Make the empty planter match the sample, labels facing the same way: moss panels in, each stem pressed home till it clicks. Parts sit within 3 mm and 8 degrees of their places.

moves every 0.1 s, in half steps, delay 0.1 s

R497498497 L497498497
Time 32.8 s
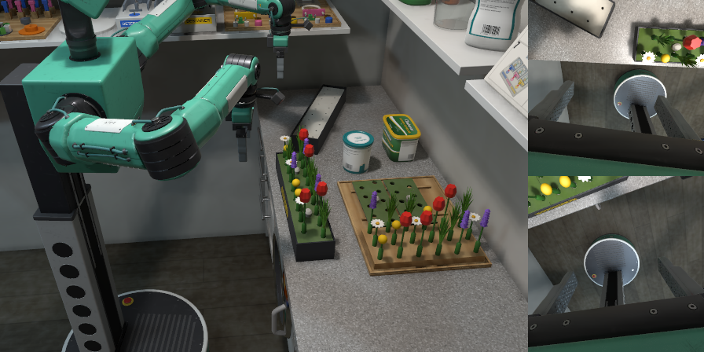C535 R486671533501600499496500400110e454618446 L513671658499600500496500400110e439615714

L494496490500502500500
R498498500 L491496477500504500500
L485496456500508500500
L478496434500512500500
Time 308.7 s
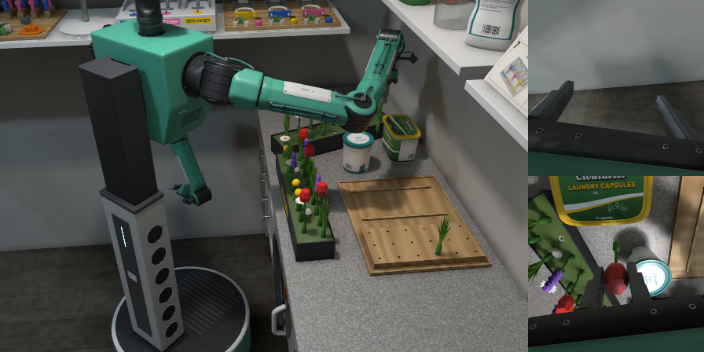C535 R604698663500600500520500402030e565669579 L400841717447544572575565515110e400731702

R492492608
R494492607501502498500
R495498594
R495506576501502498500
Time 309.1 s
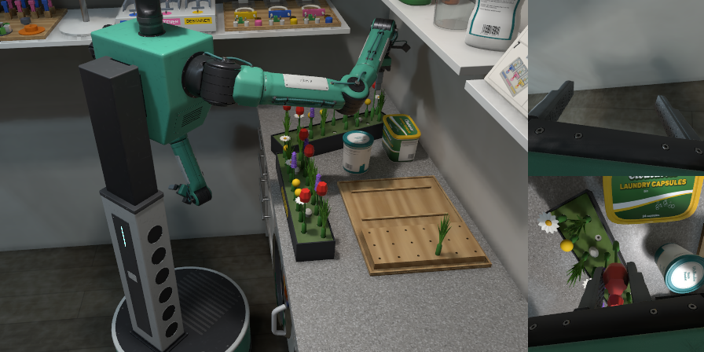C535 R604696686500600500518500402030e563667603 L400841717447544572575565515110e400731702

R495516544
R497522518
R498514501
hold
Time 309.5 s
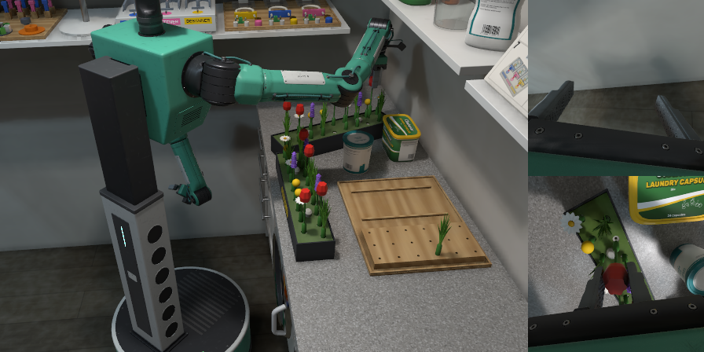C535 R603700695500600499517499401030e560666615 L400841717447544572575565515110e400731702

hold
hold
R496512501
R496524501
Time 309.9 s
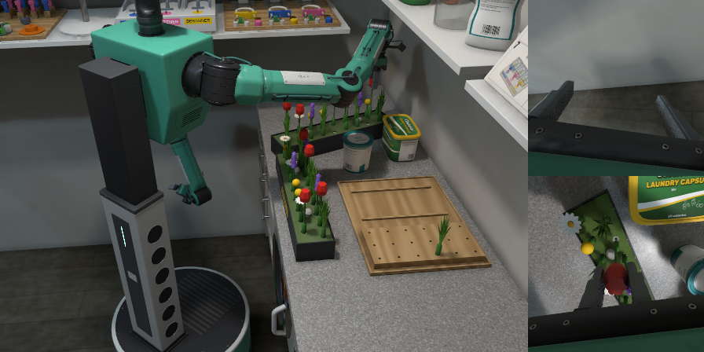C535 R603700695500600500517500401030e560666615 L400841717447544572575565516110e400731702

R496524499
R496518499
R496516499
R496516499
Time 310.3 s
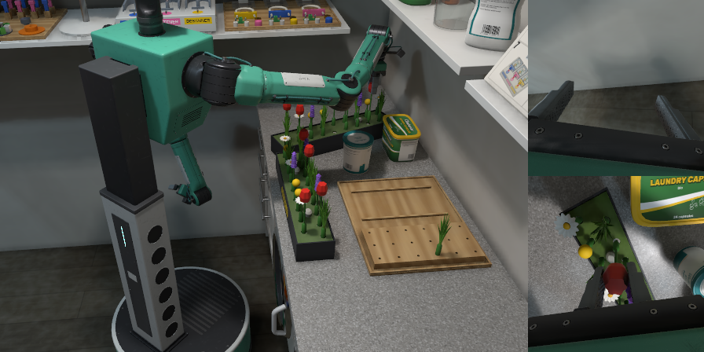C535 R603706695500600500517500401030e560669615 L400841717447544572575565516110e400731702

R496520499
R496526499
R496526499e498504501
R496524499
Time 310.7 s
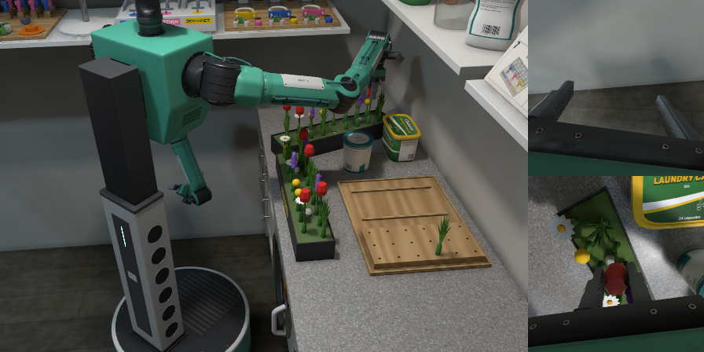C535 R603711695500600500517500401030e559671614 L400841717447544572575565516110e400731702

R496524501
hold
R498524501
hold
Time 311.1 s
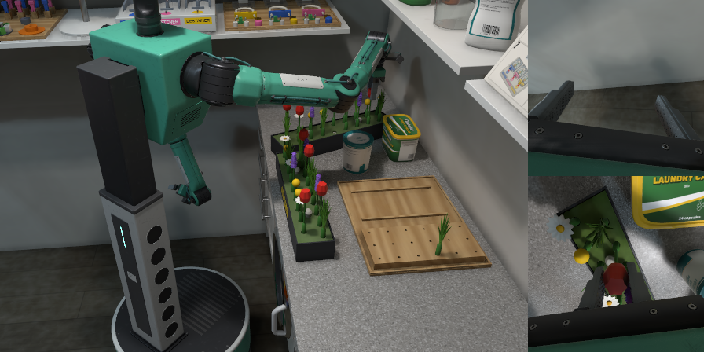C535 R603711695501600500517500401030e559671614 L400841717447544572575564516110e400731702

R498522501
R498514501
R498506501
R498500501
R498494501500500500500
hold
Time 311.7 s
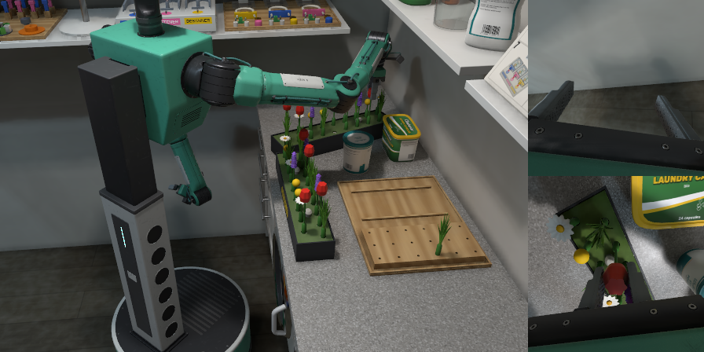C535 R603711695500600500517500401030e559671614 L400841717447544572575565515110e400731702

R497492503
hold
hold
R497492503501500498510
R497492503501500498509
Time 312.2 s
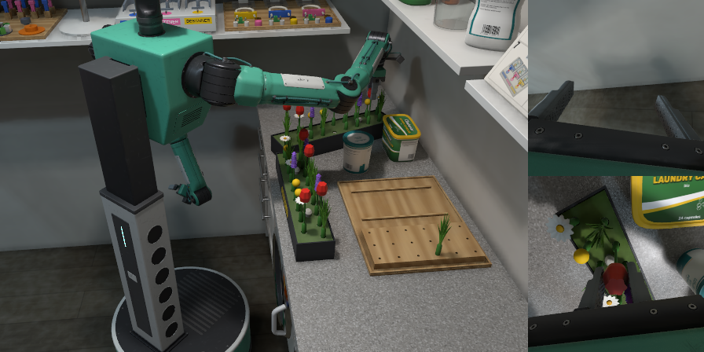C535 R603711695500600500517500401030e559671614 L400840717447544572575565516110e400731702

R496494501500500500500
hold
R497490497
R496476499
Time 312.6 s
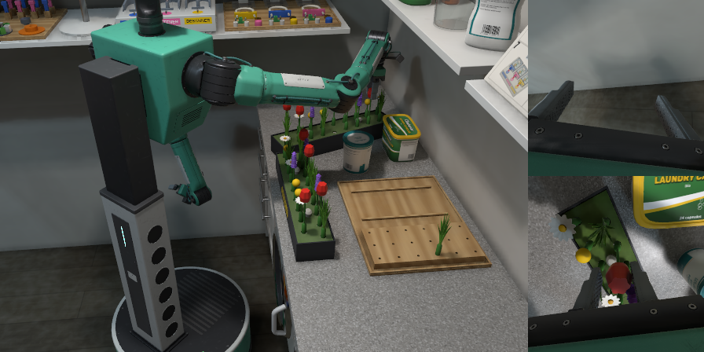C535 R603711695500600500517500401039e560671614 L400841717447544572575565516110e400731702

R496456499
R497436497
R500436471
R503456432500498500500
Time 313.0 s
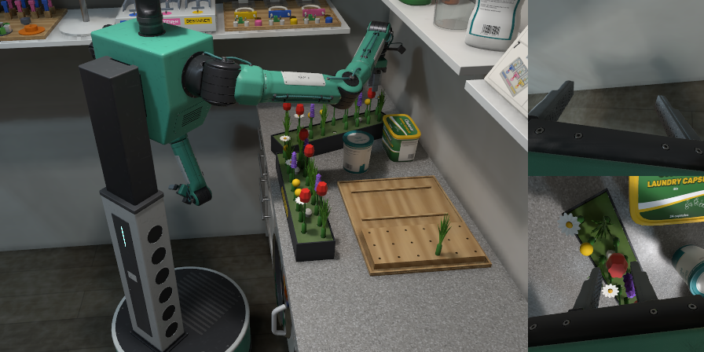C535 R603700694500600500517500401039e560667614 L400841717447544572575565515110e400731702

R508482402
R510494393500498500500
R508500392500496500500e513506404
R508502394e508502402
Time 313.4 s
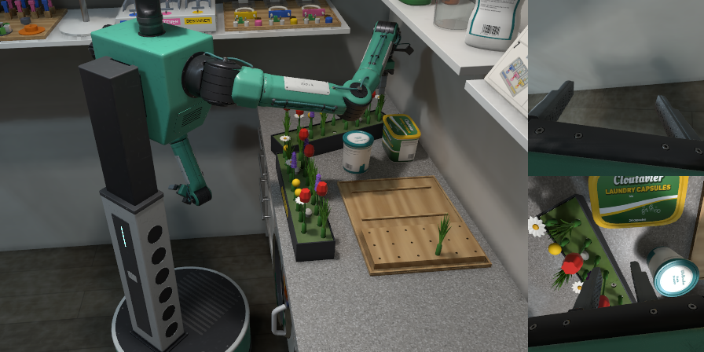C535 R606697674501600501519500402039e564668596 L400840717447544572575565516110e400731702

R508500394499498502500e503498405
R508500394499496502500
R508500394
R508498394500498500500
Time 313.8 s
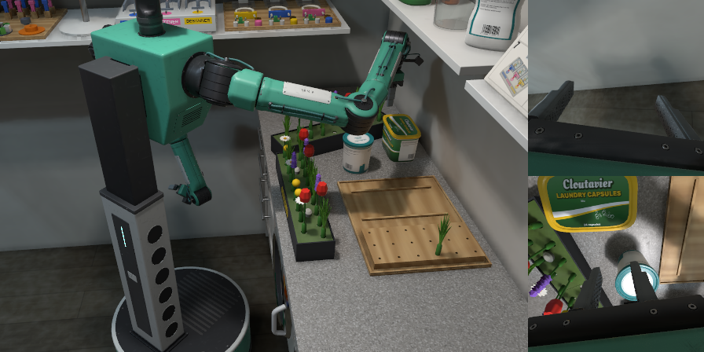C535 R608698650500600500521500402039e565668573 L400841717447544572575565516110e400731702

R508500394500498500500
R508500394499496502500
R508498394
R507498396500498500500
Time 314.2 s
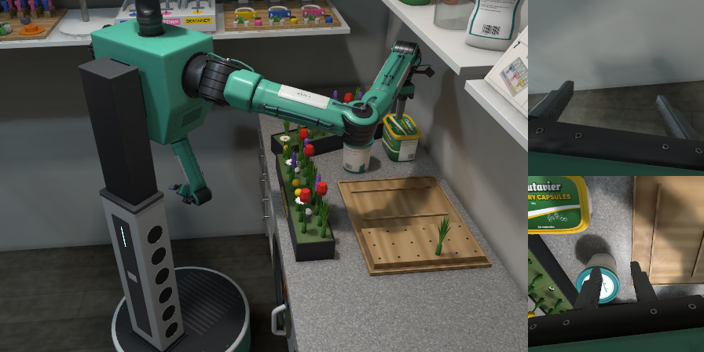C535 R610698627500600501523501403039e562664552 L400841717447544572575565516110e400731702

R508500394498498499500
R506500393498496499500
R508498394500496500510
R508498394
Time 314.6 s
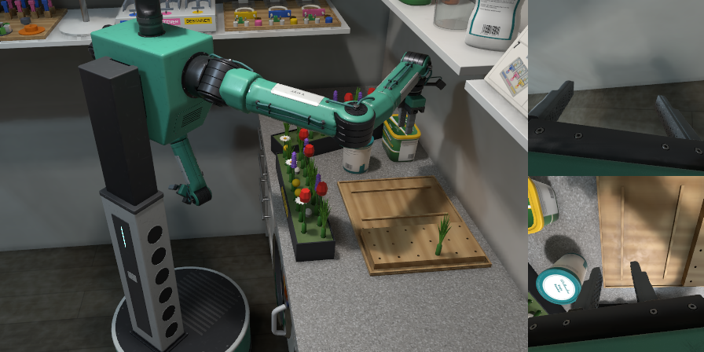C535 R612699606500600500525500403039e555654533 L400841717447544572575565516110e400731702

R508498394500498500500
R508498394500496500500
R508498394
R508500394500498500500e466456465
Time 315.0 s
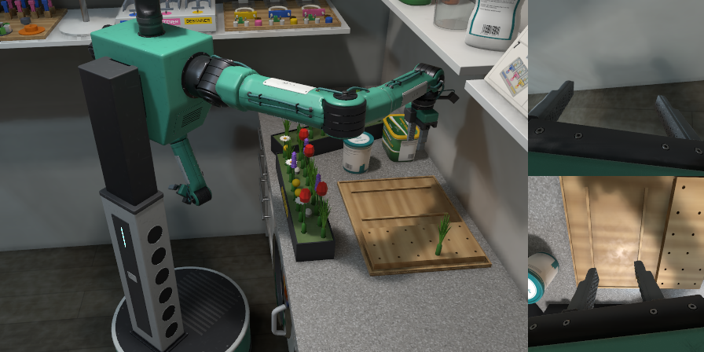C535 R615699580500600500528500404049e546640520 L400841717447544572575565516110e400731702

R508500394500496500500
R509498392
R506498393498498499500
R505498395498498499500
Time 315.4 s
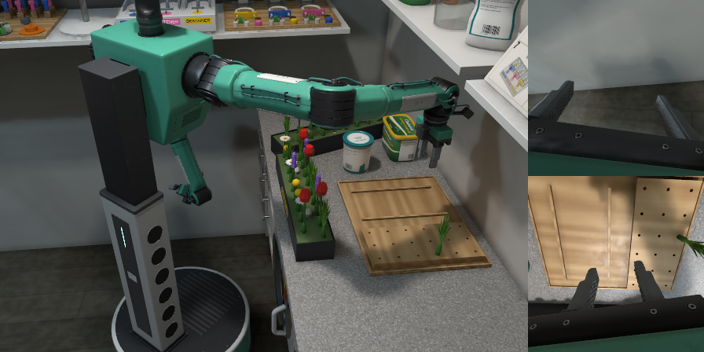C535 R618700556500600500530500405049e538630512 L400841717447544572575565516110e400731702

R507500396500496500500
R508500394
R507502396500498500500
R507506396498498499500
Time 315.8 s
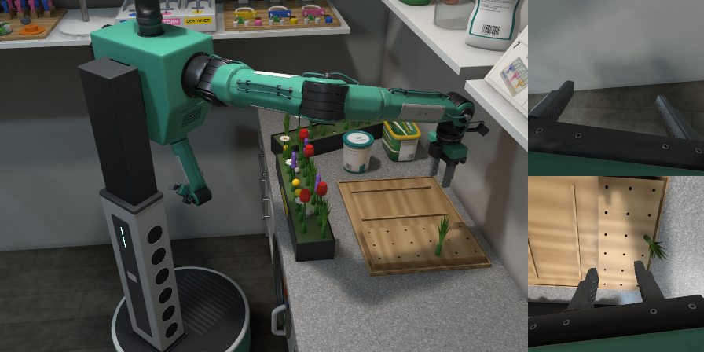C535 R620700532500600501532501405049e533625508 L400841717447544572575565516110e400731702

R506518414498498499500
R503538440
R501544469
R500532487
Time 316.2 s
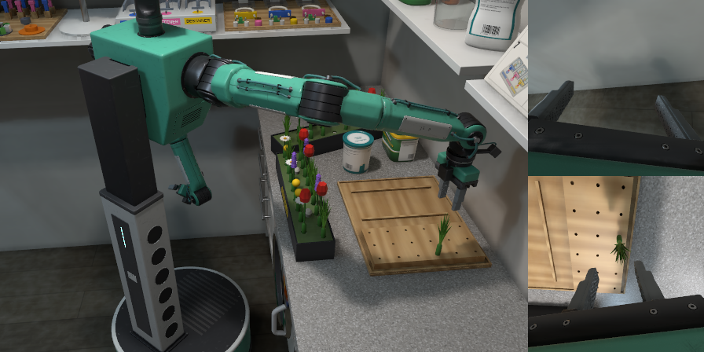C535 R621707516500600500533500406049e532626508 L400841717447544572575565516110e400731702

R497516497
hold
hold
hold
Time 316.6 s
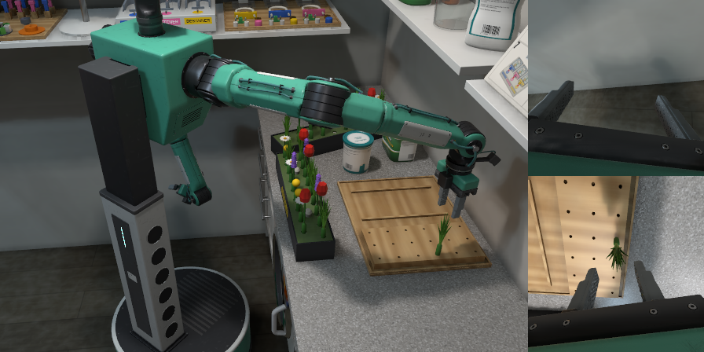C535 R622711515500600500533500406049e533627508 L400841717447544572575565516110e400731702

hold
R498510499
R496524499501498498500
R496538499
R496544499500500500500
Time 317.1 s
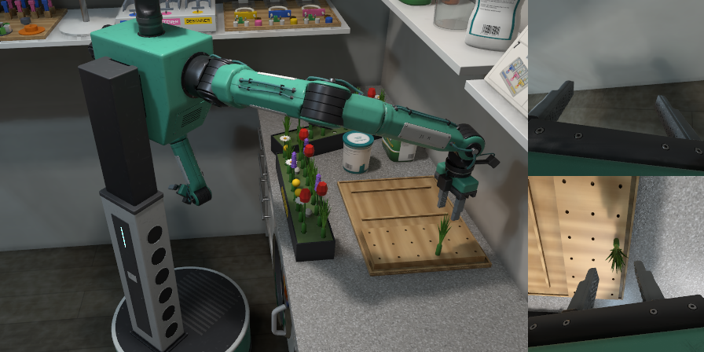C535 R622714515500600500534500406049e534628508 L400841717447544572575565516110e400731702

R496546499
R496546499
R494534498
R496522499
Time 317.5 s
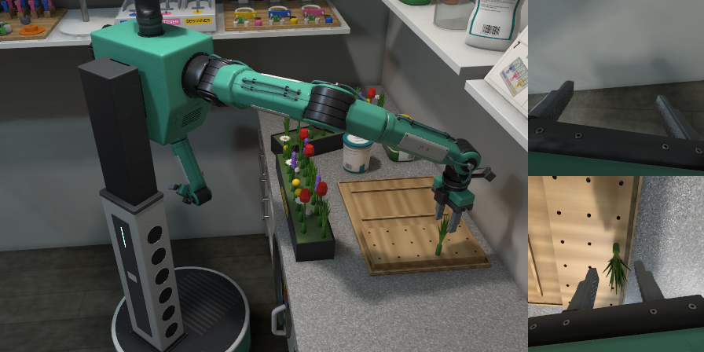C535 R622724515500600500534500406049e536631510 L400841717447544572575565515110e400731702

R496508499
hold
hold
R496496501500500500460
